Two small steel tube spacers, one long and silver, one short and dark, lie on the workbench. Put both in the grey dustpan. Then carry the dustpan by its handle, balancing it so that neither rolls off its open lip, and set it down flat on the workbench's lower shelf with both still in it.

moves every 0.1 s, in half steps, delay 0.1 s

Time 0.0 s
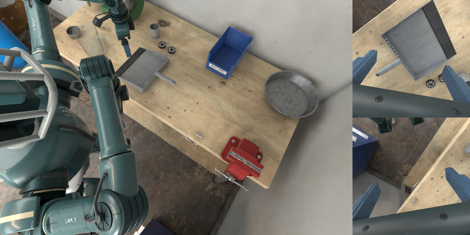C567 R455646317500600500480500598110e475603245 L450661401499600499481501598110e377613416

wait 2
L504502506500498498500
L511504514502498494500
L519506523504496488500
L525506533505494484500e490516506
L530508543507492480500e488518506
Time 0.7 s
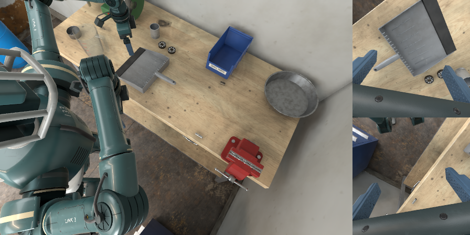C567 R455646317500600500480500598110e475603245 L453662405505600501479500598110e376615417

L536510551509492476500e486522507
L542510560511492472500e486528509
L549510568515492467500
L553508574517492465500
L557508578519494463500
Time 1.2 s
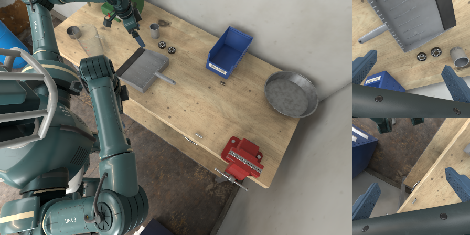C567 R455646317500600500480500598110e475603245 L463665420529595512472497596110e373622419

L561504582523496461500e499550514
L565502582525498461500e501554514
L569498577529500461500e507556514
L573494571533504461500e512550512
L578490559537510461500e516552511
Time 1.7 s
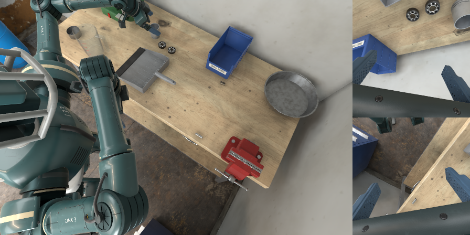C567 R455646317500600500480500598110e475603245 L480666440558575530467487594110e373635423

L582486547539514460500e524550511
L589480529543520462500
L590476511547524466500
Re500500502 L594474488551530470500e544538504
L595470464555536472500e548530504
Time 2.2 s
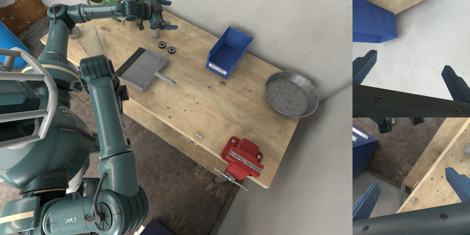C567 R455646317500600500480500598110e475603245 L500662449581543540474466590110e381648425

L600464438563544472500e556522504
L597476412565548477500e560522500
L586482395565548483500e558508500
L577492377570552489500e562504496
L565500367572556493500e562498494
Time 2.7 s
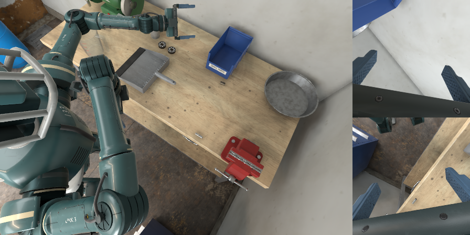C567 R455646317500600500480500598110e475603245 L526655428599505513496422563110e395653426

L553520362572558497500e558486494
L539534364574556501500e554480490
L525550373576556507500e554474490
Re500500500 L512564391576554511500e550468488
L499572416577550513500
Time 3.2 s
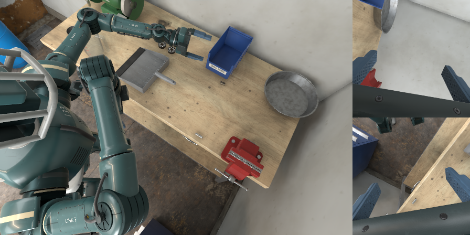C567 R455646317500600500480500598110e475603245 L537663394593514467513401497110e410650424

L490578442577546517500
L485578469575542519500
L480574497573536521500
L477568521571530523500
L476556541567524523500
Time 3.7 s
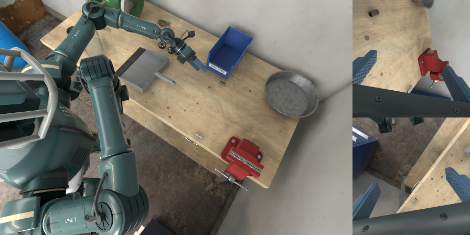C567 R455646317500600500480500598110e475603245 L533682385572555457514429431110e420640420

L476544555563518522500
L476530563557514520500e515458483
L479518567551510518500
L480508565545506516500
L482504559539504515500
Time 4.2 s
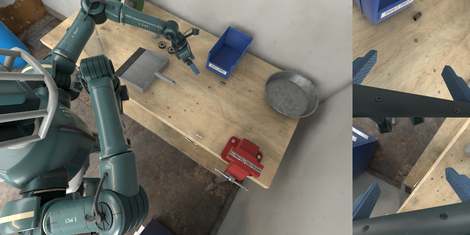C567 R455646317500600500480500598110e475603245 L527691400555582485510476404110e424629416

L486498553533502513500
L488496543524502511500
L491496528516502507500
L497496514508500504500
L500498504
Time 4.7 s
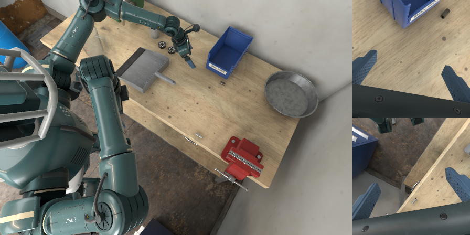C567 R455646317500600500480500598110e475603245 L524691411547588504509499400110e425625414

hold
hold
L512508494502502496493
L529516485502504492475e516518497
L557528472501504484500e532540495
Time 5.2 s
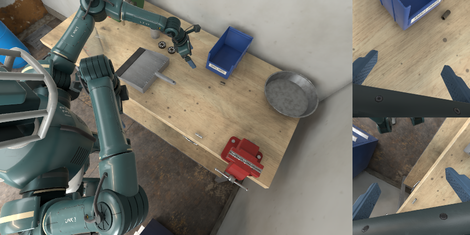C567 R455646317500600500480500598110e475603245 L526692410548588504509500400103e426625413

L577540463501506478467e544558490
L586548457501508476500e555556478
L590548455501508474467
L592546452501508474500
L586542457501508476479
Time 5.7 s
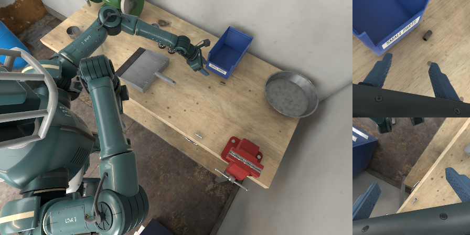C567 R455646317500600500480500598110e475603245 L546702400564577502503500400058e438637409

L567532467501506480500
L543522478501502486500
L522508489500500492500
hold
hold
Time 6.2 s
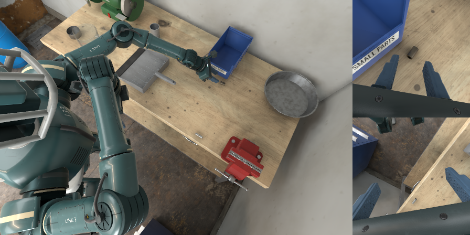C567 R455646317500600500480500598110e475603245 L558709393573569500499500400042e448645401

hold
L510510500500502498500
L524522497500502496497
L540540494500502496500
L548544494502502494500
L542542496502502494500
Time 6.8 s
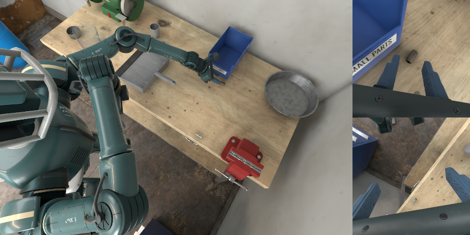C567 R455646317500600500480500598110e475603245 L562712393574567498498500400039e451651397

L532532499
L520520499500500498500
L512510500
L504504502
hold
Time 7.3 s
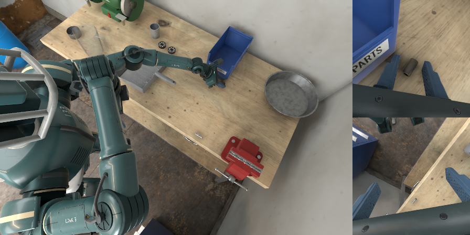C567 R455646317500600500480500598110e475603245 L570720392576565498497500400039e457663386

L500500500
L500500500500500500461
hold
hold
hold
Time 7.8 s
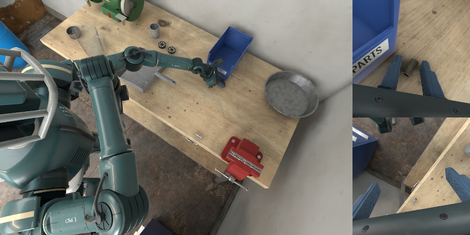C567 R455646317500600500480500598110e475603245 L571720392576565498497500400027e457663385

hold
hold
L500498500
L500484500
L500462500500502500500
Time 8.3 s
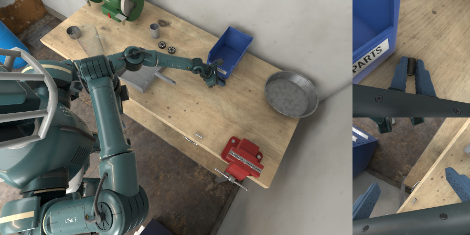C567 R455646317500600500480500598110e475603245 L571720392576565498497500400014e457663385

L498432500500504500500
L490410500500508500500
L462414505500512502500
L428434513500516504500
L401466518500516504500
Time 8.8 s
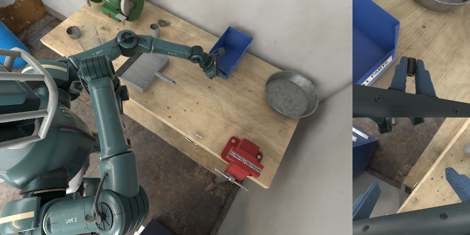C567 R455646316500600500480500598110e475603245 L566702393576565493491501400014e452651395

L391490518500518504500
L387502518500518504500e399484576
L387502518500518504500e400490564
L387502518500518504500e400498554
L385506518500518504500e398508546
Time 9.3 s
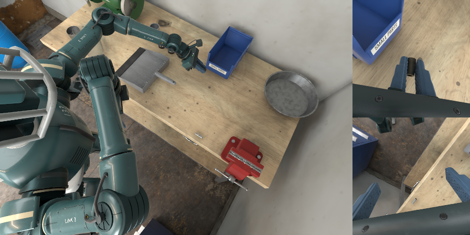C567 R455646317500600500480500598110e475603245 L537699398572567483476501403014e428644416

L387502520500518504500
L387502520500520504500
L387502520500520504500
L385504520500518504500
L385502520500518504500
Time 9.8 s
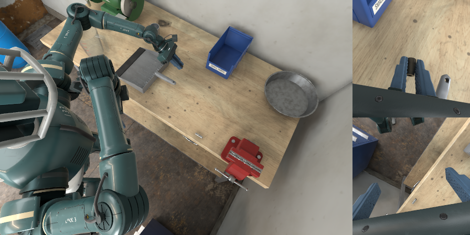C567 R455646317500600500480500598110e475603245 L508699403566569472461501408014e400646425

L385502520502518504500
L385502520502518504500
L389508520500518504500
L409532518500516502500e427512483
L434556513500512502500e453514486
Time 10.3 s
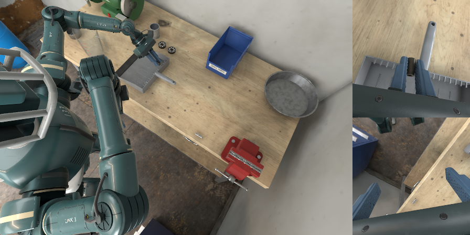C567 R455646317500600500480500598110e475603245 L479700408560571464448500415014e373649424

L464558507
L488544504
L498528502
hold
hold
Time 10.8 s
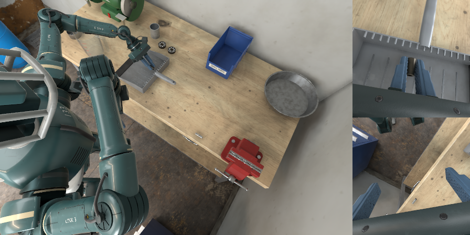C567 R455646317500600500480500598110e475603245 L472711410558572461444500417014e368651423

hold
L500512500
L500526502
L500534502500502500500
L500532502
L500524502
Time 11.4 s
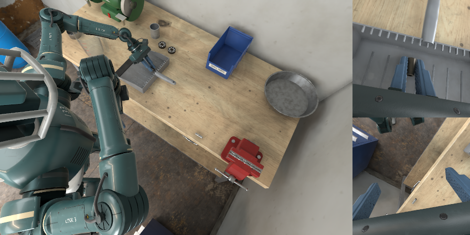C567 R455646317500600500480500598110e475603245 L472716410558572461444500417014e370651423

L500514500
L500506500
L500504500500500500515
hold
hold
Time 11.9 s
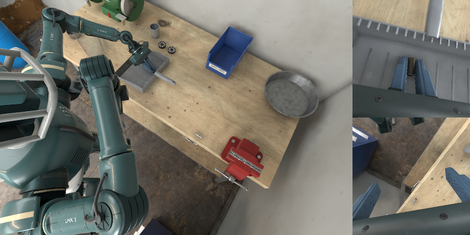C567 R455646317500600500480500598110e475603245 L472719410558572461444500417017e371651424

hold
L500498498
L500484498
L500462500
L502430498
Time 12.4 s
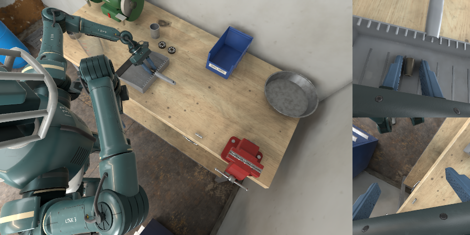C567 R455646317500600500480500598110e475603245 L472718410557572461444500417029e371651424

L508408490500500502500
L525416463504500506500
L542440434506500510503
L557470414509500514500
L561490408509498514500
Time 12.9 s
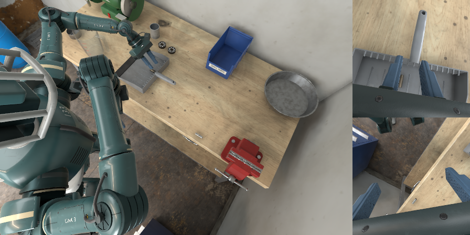C567 R455646317500600500480500598110e475603245 L477700403555575463444500417030e372650424

L562500404509498514500
Re500500502 L560502404509498514500e614478502
L560502404509498514500
L560500404511498514500
L560502404509498516503
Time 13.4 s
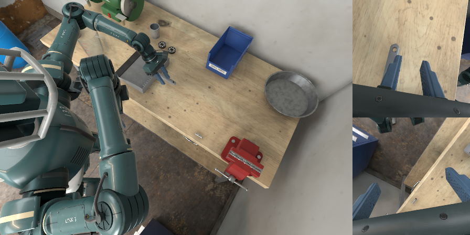C567 R455646317500600500480500598110e475603245 L491699381546584469444500417032e399645425

L562500404509500514504
L560500404509500514500e624472443
L560500404509498514500
L560500404511498514500
L558502404511500514500
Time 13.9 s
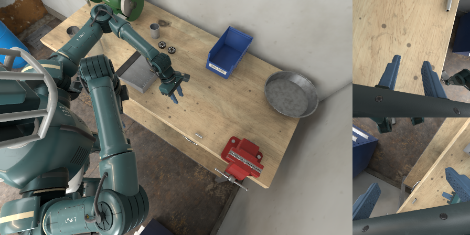C567 R455646317500600500480500598110e475603245 L508699353533592478445499416036e432639413

L558500404509500514500
L558502406509500514503
L559514408508500512500
L553526414506500510500
L540528434504498506500
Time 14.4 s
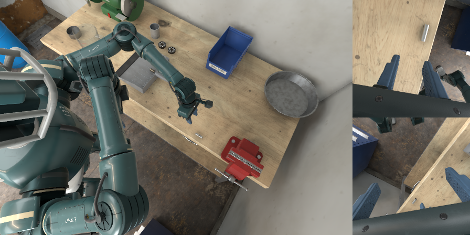C567 R455646317500600500480500598110e475603245 L524701329521597486446500416039e457638387

L526520459504498502500
L513510483502500500500
L506504496
hold
hold
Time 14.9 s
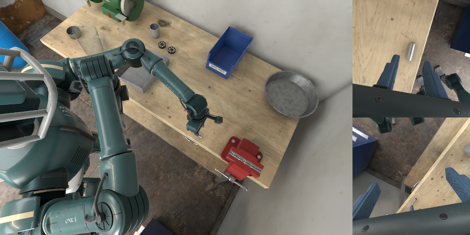C567 R455646317500600500480500598110e475603245 L530705318517598489446500416039e464641373

L500516500
L502532498500502500497
L506554496
L508564496500504500500e505530486
L506560496e505526484
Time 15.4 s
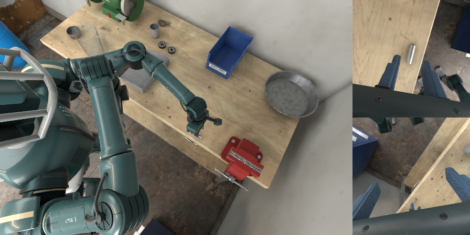C567 R455646317500600500480500598110e475603245 L531711318518598489445500416036e464644372

L504544498
L502526498
L502514500
L502506500
hold
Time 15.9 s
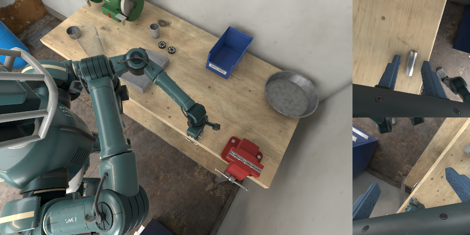C567 R455646317500600500480500598110e475603245 L532721317517598488444500417036e465649370

hold
L500500500500500500464
hold
hold
hold
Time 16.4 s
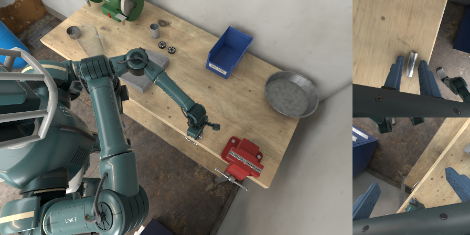C567 R455646317500600500480500598110e475603245 L532722317517598488444500417021e465649370

hold
hold
L500498500
L500484500
L500464500
L498434502
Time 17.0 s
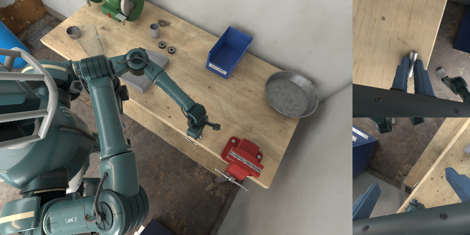C567 R455646317500600500480500598110e475603245 L532721317517598488444500417011e465649370

L494412506
L475414529
L456434554
L441464576
L433486585
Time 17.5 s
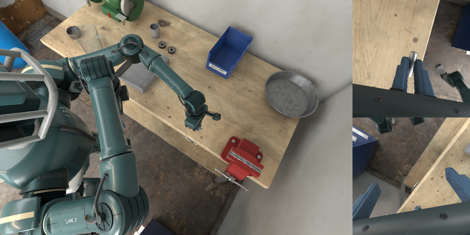C567 R455646316500600500480500598110e475603245 L527702323518598489444501417011e461638379

L429500589
L429502589
L429504589
L429504591e421496577
L427502591
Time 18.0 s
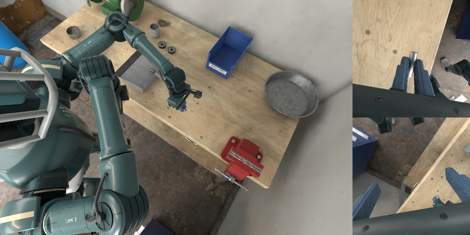C567 R455646317500600500480500598110e475603245 L511700343518598488444500417011e444636403

L429500589
L429504589
L429502589
L427502589
L429500589
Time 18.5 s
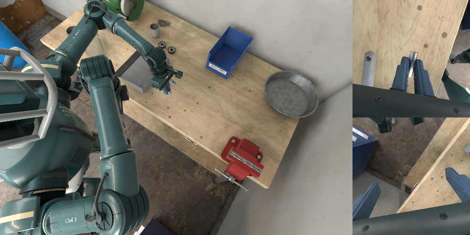C567 R455646317500600500480500598110e475603245 L493700366518598488444500417011e420638419

L429502589
L431502589
L429500589
L431504585
L445532568
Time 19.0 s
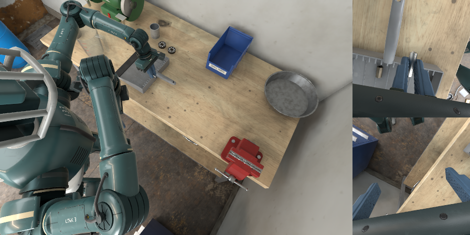C567 R455646317500600500480500598110e475603245 L475700390518598488444500417011e393645426

L462558547
L481560525
L494546510
L500524502
hold
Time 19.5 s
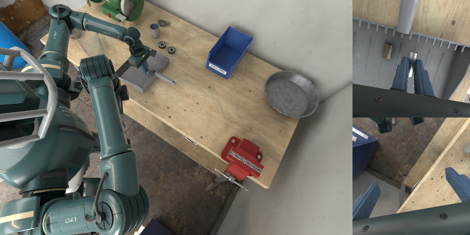C567 R455646317500600500480500598110e475603245 L464711403517598488444500417011e381648425

L500500498500498500500
hold
hold
L502514502
L504526504500502500500
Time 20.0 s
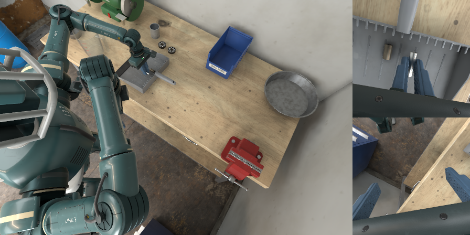C567 R455646317500600500480500598110e475603245 L464713403517598489445500417011e381648425

L504534506
L504530506
L502524504
L500514500
L500506500
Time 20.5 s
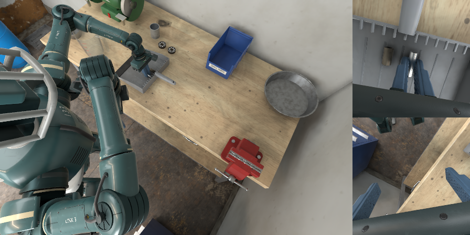C567 R455646317500600500480500598110e475603245 L465720404517598488444500417011e384649426

L500504500500500500515
hold
hold
hold
L498498500
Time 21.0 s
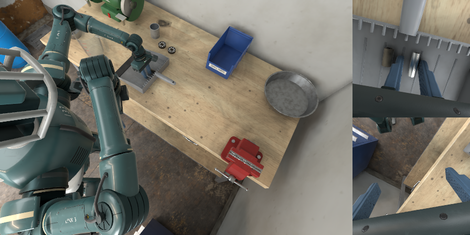C567 R455646317500600500480500598110e475603245 L465721404517598488444500417026e384649426

L498490500
L500474500500500500504
L502450498
L502430498500500500513
L500416500
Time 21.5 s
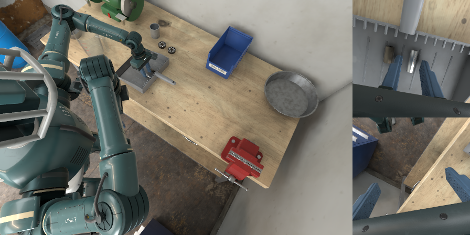C567 R455646317500600500480500598110e475603245 L465715404517598488444500417030e383648426

L500410500500500500510
L500412500
L500420500500500500503
L500440500
L500464500
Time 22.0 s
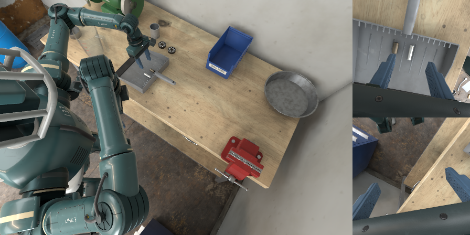C567 R455646317500600500480500598110e475603245 L465693404518598489444500417052e382647425

L500484500
hold
hold
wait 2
L504502498498500504500
L508508494498502508500
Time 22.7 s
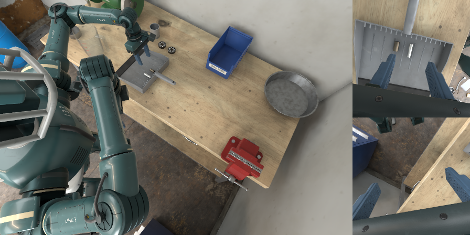C567 R455646317500600500480500598110e475603245 L465688404517598489444500417052e382646426

L512514492500504512500
L516520487501506518500
L519522485503506524500
L521524483505506528500e574478495
L523524483507506530500e584470489
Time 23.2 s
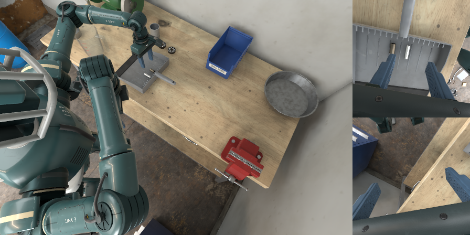C567 R455646317500600500480500598110e475603245 L468692401504599488442493419052e393644426

L523520483511506532500e593466480
L523518483513506536500e595470474
L524512487517506535500e601466464
L524508489521504533500e596462456
L526500493527504531500e592464448
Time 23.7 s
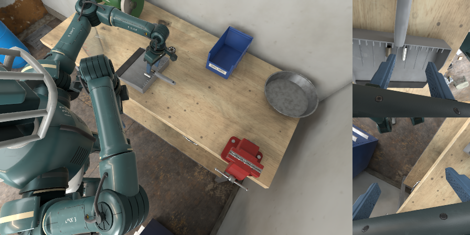C567 R455646317500600500480500598110e475603245 L474697397473596499441483421052e417636420

L526492493529502527500e588466443
L526486493529502525500e578466439
L526480495529500521500e568470439
L526476495527500517500e558476442
L524476495525500513500e546478446
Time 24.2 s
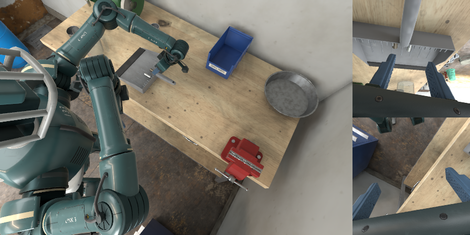C567 R455646317500600500480500598110e475603245 L480696396453586521443488419052e439627406

L520478495522500509500e536482453
L516480493518500505500e527486463
L510486496512500504500e517490475
L506492498
hold
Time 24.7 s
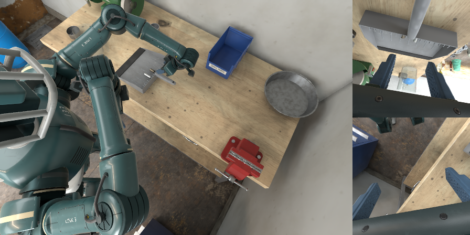C567 R455646317500600500480500598110e475603245 L485690394445575536444499417052e448623395

L500500500500500500500
hold
hold
L498516502
L496538504
L494570506
